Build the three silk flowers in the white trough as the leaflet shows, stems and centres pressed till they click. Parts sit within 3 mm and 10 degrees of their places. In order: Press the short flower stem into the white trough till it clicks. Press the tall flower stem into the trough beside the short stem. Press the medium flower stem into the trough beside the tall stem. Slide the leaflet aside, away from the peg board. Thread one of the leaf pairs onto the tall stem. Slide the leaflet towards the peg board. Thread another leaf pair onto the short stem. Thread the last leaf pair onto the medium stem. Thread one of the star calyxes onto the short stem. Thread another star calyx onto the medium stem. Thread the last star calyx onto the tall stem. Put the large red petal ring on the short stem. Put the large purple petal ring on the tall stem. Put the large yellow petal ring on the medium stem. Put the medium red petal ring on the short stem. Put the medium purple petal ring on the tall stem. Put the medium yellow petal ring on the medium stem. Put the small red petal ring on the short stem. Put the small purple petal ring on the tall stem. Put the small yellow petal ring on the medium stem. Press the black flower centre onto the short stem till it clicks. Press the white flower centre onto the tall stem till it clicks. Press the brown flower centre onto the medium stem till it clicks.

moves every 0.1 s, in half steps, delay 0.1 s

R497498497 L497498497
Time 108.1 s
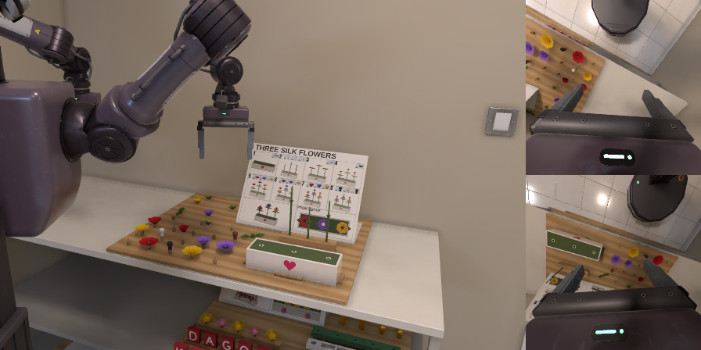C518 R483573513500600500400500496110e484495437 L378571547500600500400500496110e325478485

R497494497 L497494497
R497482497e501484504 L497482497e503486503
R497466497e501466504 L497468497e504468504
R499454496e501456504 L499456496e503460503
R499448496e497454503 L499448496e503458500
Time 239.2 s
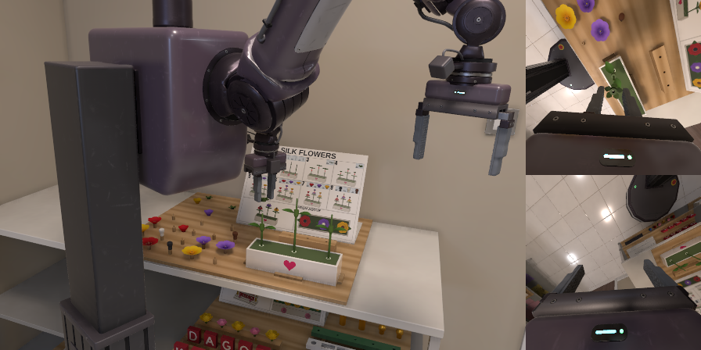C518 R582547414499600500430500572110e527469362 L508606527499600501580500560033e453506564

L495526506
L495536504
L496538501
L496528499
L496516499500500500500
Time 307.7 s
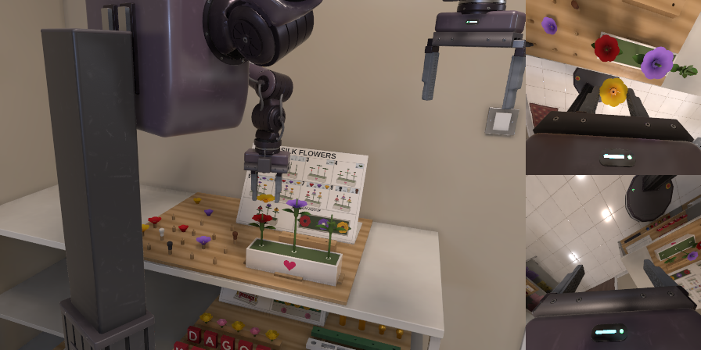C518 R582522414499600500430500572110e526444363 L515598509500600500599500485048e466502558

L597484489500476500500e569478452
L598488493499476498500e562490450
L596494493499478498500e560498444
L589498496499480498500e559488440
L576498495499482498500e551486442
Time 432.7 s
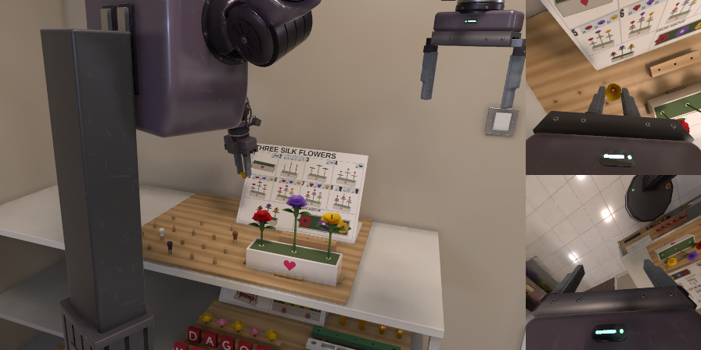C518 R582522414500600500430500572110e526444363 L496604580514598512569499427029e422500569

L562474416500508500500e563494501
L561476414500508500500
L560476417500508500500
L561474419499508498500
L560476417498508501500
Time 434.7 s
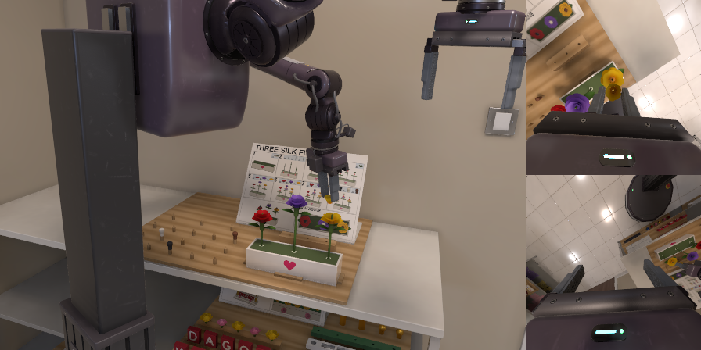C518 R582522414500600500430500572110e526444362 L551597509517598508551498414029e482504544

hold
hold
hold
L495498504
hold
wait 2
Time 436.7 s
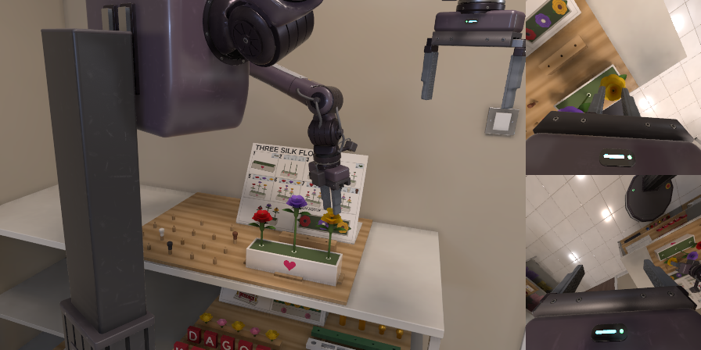C518 R582522414500600500430500572110e526444362 L553606511517598508551498414029e484509542

hold
hold
hold
L496506499
L496512499500500500516
hold
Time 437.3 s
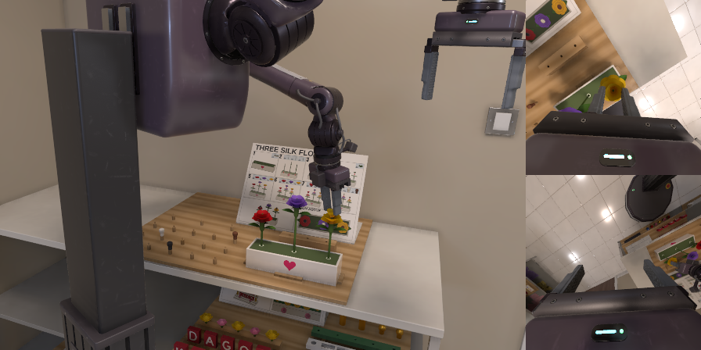C518 R582522414499600500430500572110e526444362 L553608511517598508551498414029e484510542

hold
hold
hold
hold
hold
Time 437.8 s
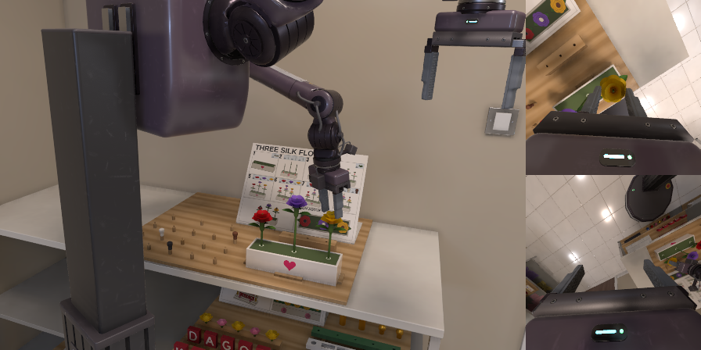C518 R582522414499600500430500572110e526444362 L553608511517598508551498414045e484510541

L498500501
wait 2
L496498499
hold
L496496501
L498490501
L497480499
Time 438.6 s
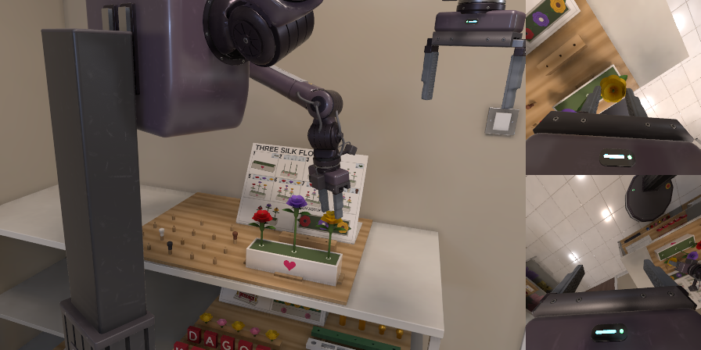C518 R582522414499600500430500572110e526444362 L553608511517598508551498414045e484510542

L494470500500500500497
L489460504501500502496
L482454503501498502500
L468454506499498503500
L454458512499498503500
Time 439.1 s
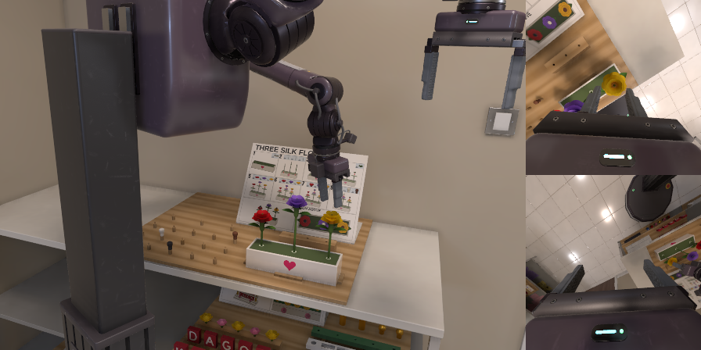C518 R582522414499600500430500572110e526444362 L551598511516598508551499414045e481504546

L436470516499496503500e467480535
L420484520499496504497e456486541
L406496523497498505500e445496544
L401506524497498503497e434502545
L397518525497496505500e431504542
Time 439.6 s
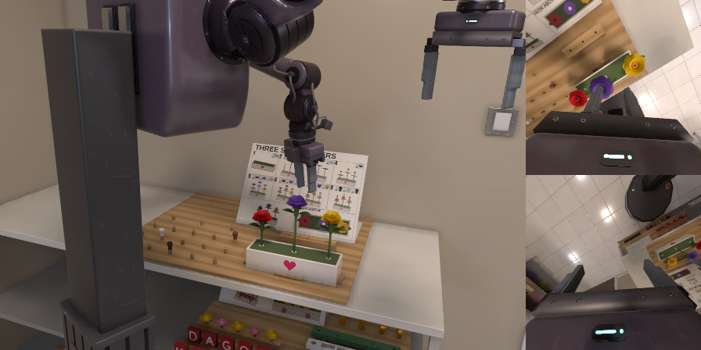C518 R582522414499600500430500572110e526445363 L530593516513599507554499416035e466501559

L394526524497496505497
L396532524497496505500
L400538522497496505500
L403546524
L405550523499496503500
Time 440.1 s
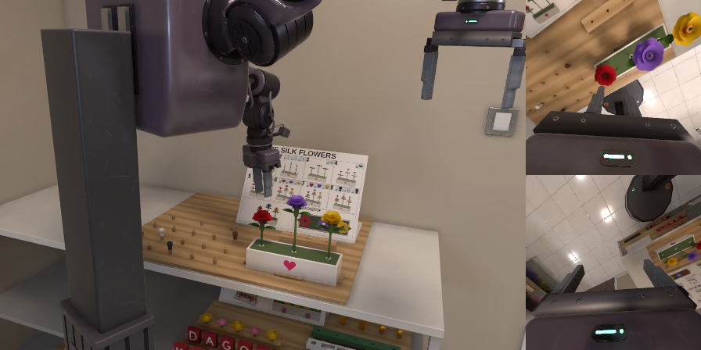C518 R582522414499600500430500572110e526444363 L500604524509599505557499418032e444505567

L405550523497496505500
L405552523497496505500
L405552523497496503500
L405552523499496503500e418502498
L404552521499498503500
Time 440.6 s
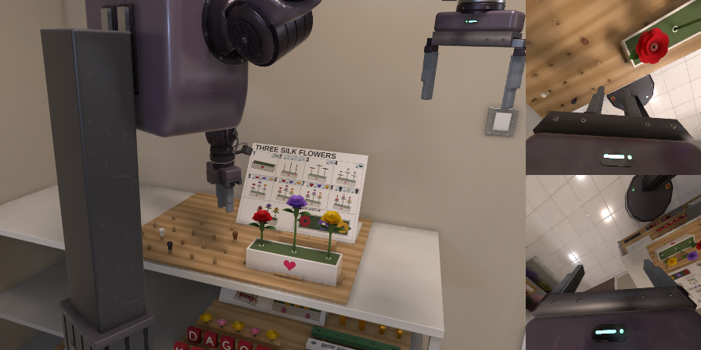C518 R582522414499600500430500572110e527444363 L473618531505600503560500420032e420509568

L406552521497498503500e416508484
L408552522497496503500e416512478
L410550521499496503500e423508475
L416544520499496503500e436504476
L428538518499498503500e454504479
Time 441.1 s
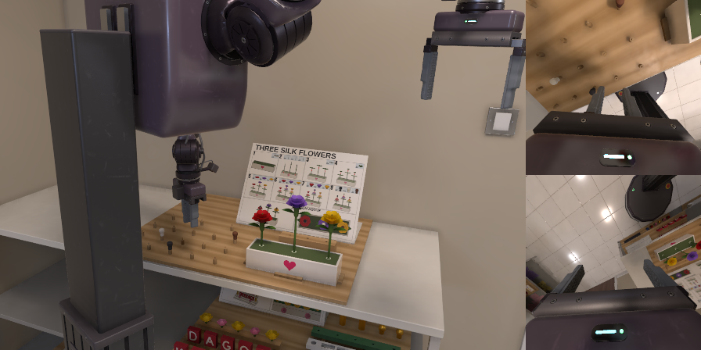C518 R582522414500600500430500572110e527444363 L451632536502600501562500422032e399510563

L445530513499498503500
L459522509
L475514506
L485508500e489506493
hold
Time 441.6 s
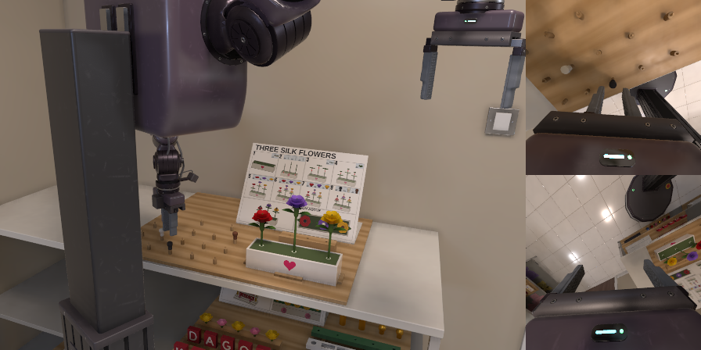C518 R582522414500600500430500572110e527444363 L439638539500600500563500423032e393511560

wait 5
L499500498
hold
L499500498
hold
hold
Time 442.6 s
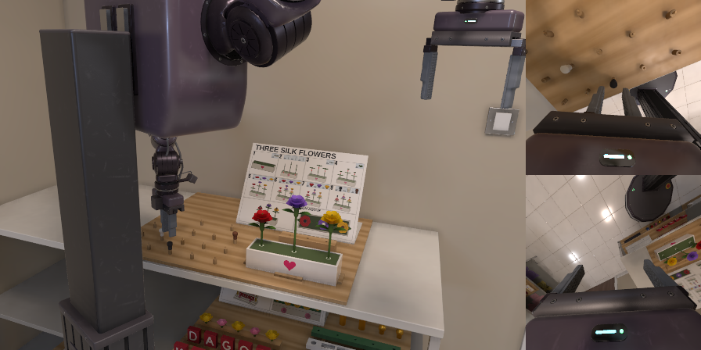C518 R582522414500600500430500572110e527444363 L439639539500600500563500423032e393511560

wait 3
L499510498500500500493
L500522500
L500528500
L498530501
L497528499
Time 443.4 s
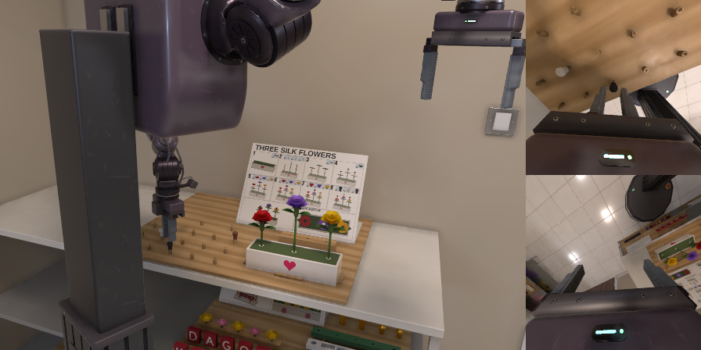C518 R582522414500600500430500572110e527444363 L439645539500600500563500423025e396515560

L497520499
L499510498500500500500
hold
hold
L499498498500500500475
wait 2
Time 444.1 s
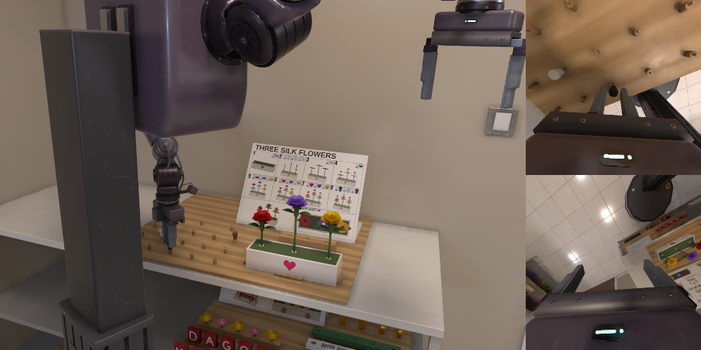C518 R582522414500600500430500572110e527444363 L439648539500600500563500423025e398517561

hold
hold
hold
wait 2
L497492499
L497484499
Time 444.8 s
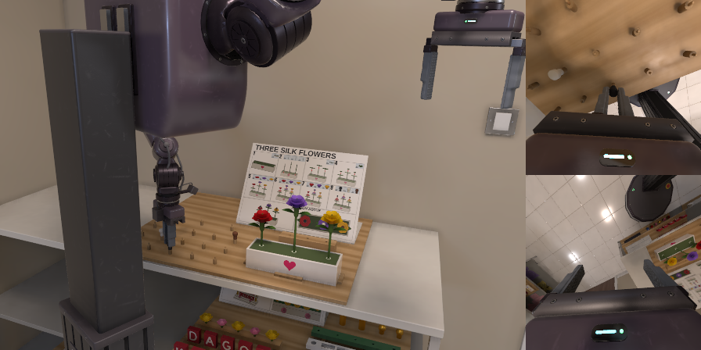C518 R582522414500600500430500572110e527444363 L439647539500600500563500423015e398516561

L498476501
L500472500
L502480499
L506490498
L513488496
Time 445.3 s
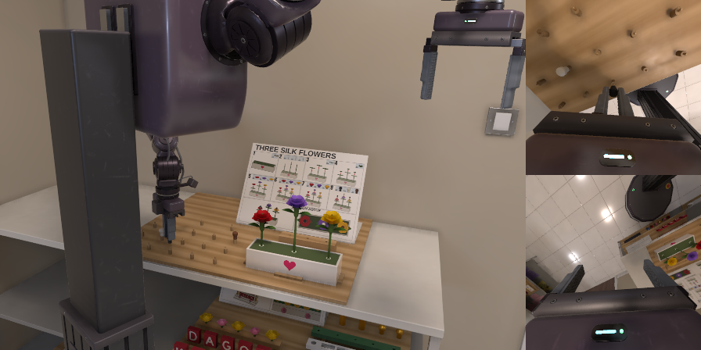C518 R582522414500600500430500572110e527444363 L439642539500600500563500423015e395513560

L525482494
L541472491
L553462490
L567454488
L577446487
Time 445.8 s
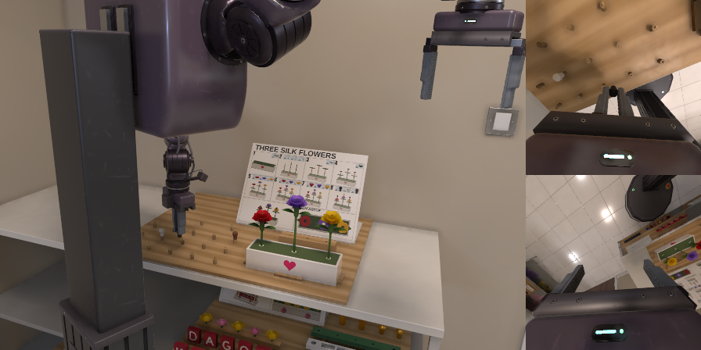C518 R582522414500600500430500572110e527444363 L452633537500600500563500423015e400514563

L583442485
L585442484e575498521
L587440484e583496518
L588440486
L587442484
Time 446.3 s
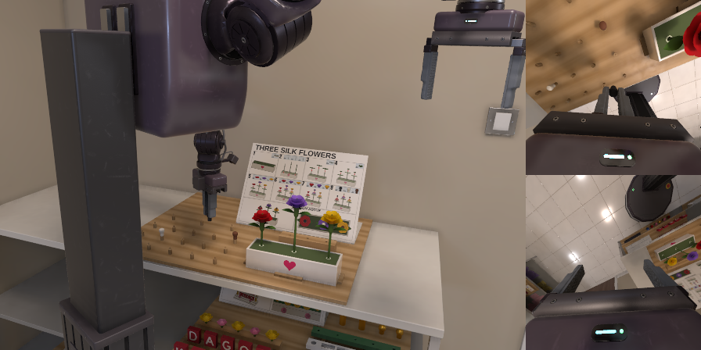C518 R582522414500600500430500572110e527444363 L474618533500600500563500423015e420514567

L587444484
L586454486
L581464485e588482494
L571476486e581474492
L556486491e564484489
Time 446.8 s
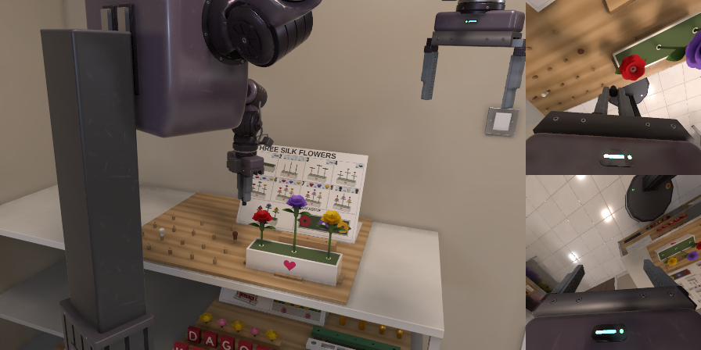C518 R582522414500600500430500572110e527444363 L500605529499600500563500423015e443510566

L540496494
L524504495
L510506497
L502504499
L498502501
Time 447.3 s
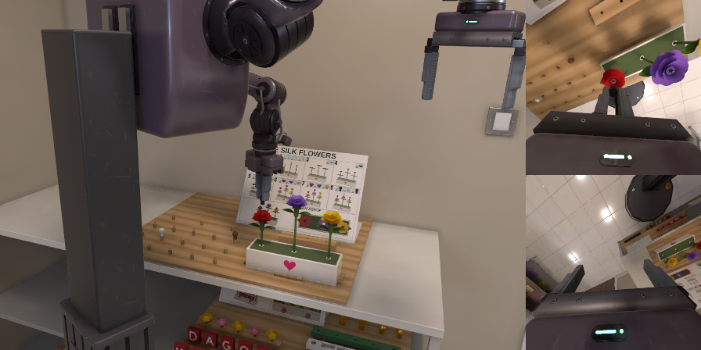C518 R582522414500600500430500572110e526444363 L507606528500600500563500423015e450510565

hold
hold
hold
L497500499
hold
hold
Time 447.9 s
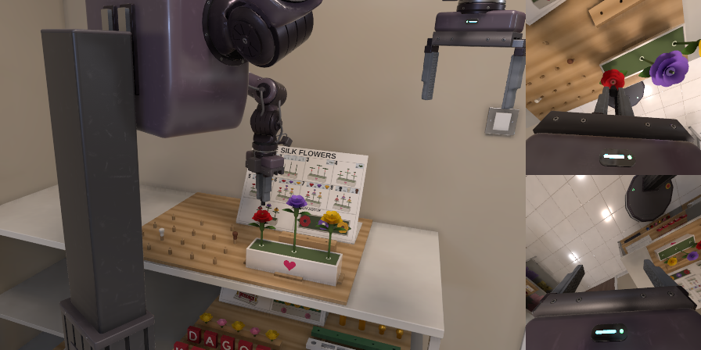C518 R582522414499600500430500572110e526444363 L507606528500600500563500423015e450510565

hold
hold
hold
hold
L496498501
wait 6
L496514499
L496530499
L496530501
L498522501
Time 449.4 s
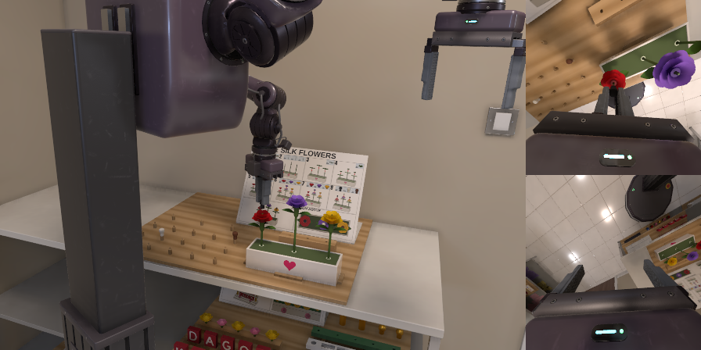C518 R582522414499600500430500572110e526444363 L507610528500600500563500423015e450512564

L497516499
L496510499
L496504501
hold
hold
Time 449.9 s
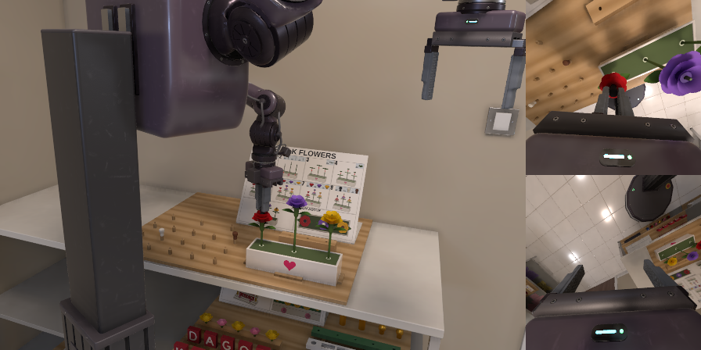C518 R582522414499600500430500572110e526444363 L507614528500600500563500423015e450514564

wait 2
L498504501
L498508501
L496512499
L496514499
L496510499
L496504501
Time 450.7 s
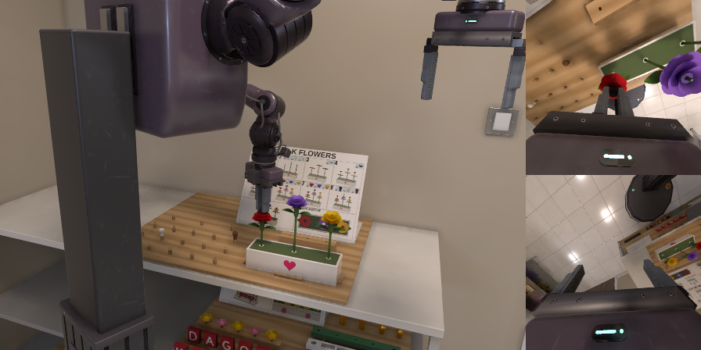C518 R582522413500600500430500572110e527444363 L507614528500600500563500423015e450514563

L496500501
L496496499
L496494499
hold
hold
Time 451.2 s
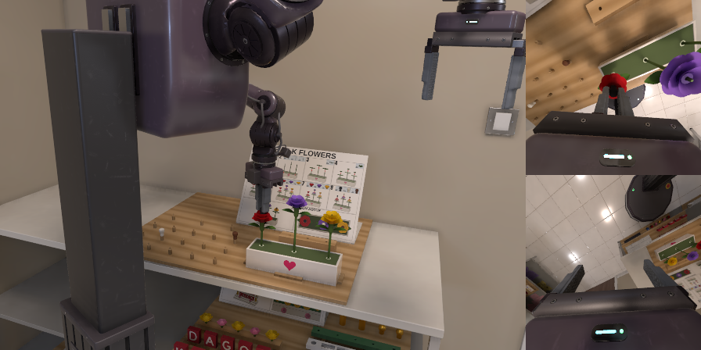C518 R582522414499600500430500572110e526444363 L507614528500600500563500423015e450514564

L497496499
L498498501500500500512
hold
L496500499
hold
hold
